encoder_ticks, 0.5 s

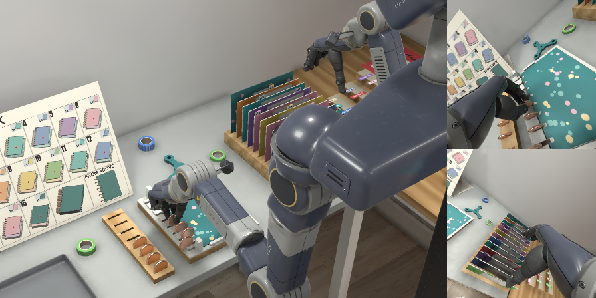R joints 13 37 -10 115 9 -115 3, 482 -220 1127, 0 0 -100, 100 0 0, 96, tips 15 -12 123, 21 106 124, 4 106 125, -13 107 122, -28 104 102. L joints 1 10 -4 86 -1 -59 3, 526 179 858, 0 0 -100, -100 1 0, 3, tips 15 -37 125, 24 -56 126, 6 -56 126, -10 -43 56, -22 -42 51. Torso joints 692. Base. Camera -526 851 2049, 62 -48 -62, -59 -81 3
2201,2473,1934,3360,2149,743,2083,96,15,-12,123,21,106,124,4,106,125,-13,107,122,-28,104,102,2054,2167,2004,3024,2031,1374,2087,3,15,-37,125,24,-56,126,6,-56,126,-10,-43,56,-22,-42,51,692,0,0,2048

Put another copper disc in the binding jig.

2200,2473,1934,3359,2149,743,2083,96,15,-12,123,21,106,124,4,106,125,-13,107,122,-28,104,102,2115,2183,2038,3058,2090,1323,1980,12,15,-33,125,24,-60,126,6,-61,126,-10,-40,62,-21,-40,55,692,0,0,2048
